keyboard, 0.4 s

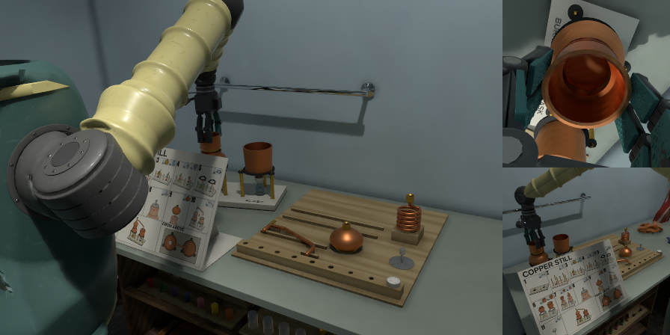R -168 409 1471, 0 100 0, 31 0 95, 71. Camera 1397, -2 34 94, 100 6 0

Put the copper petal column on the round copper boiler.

> f10 x10
